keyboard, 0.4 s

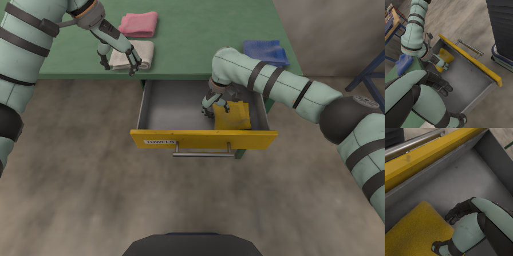R 92 528 379, 50 87 0, -87 50 0, 44, tips 13 11 104, 17 67 105, 3 67 105. L -186 330 376, -26 97 0, -97 -26 0, 45, tips 13 -11 104, 18 -69 106, 3 -69 105. Base. Head 0 45. Camera 1253, 0 86 52, 100 0 0

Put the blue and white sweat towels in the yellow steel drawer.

R> a25 r13 j4 z2 middle -1 1 0 L> x1
